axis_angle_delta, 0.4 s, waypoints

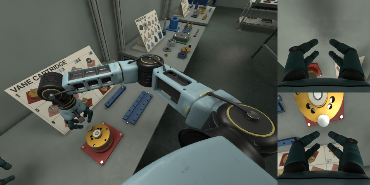R 444 32 118, -1 -1 -100, -21 98 0, 21, tips 19 -18 131, 19 19 131, -19 18 131, -19 -19 131. L 392 310 125, 0 0 -100, 98 20 0, 27, tips 19 22 131, 19 -22 131, -19 -22 131, -19 22 131. Base. Camera 117 -44 574, 53 -38 -76, -58 -81 0

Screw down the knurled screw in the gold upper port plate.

right position: -1.2 2.6 0.1; rotation: 0.02 -0.02 1.00 12.1; gripper: 0.8; thumb: 0.0 0.8 0.0; index: 0.0 -0.6 0.0; middle: 0.0 -0.7 0.0; ring: 0.0 0.6 0.0
left position: 0.0 0.0 0.0; gripper: 2.7; thumb: 0.0 0.0 0.0; index: 0.0 0.0 0.0; middle: 0.0 0.0 0.0; ring: 0.0 0.0 0.0
base: 0.0 0.0 0.0
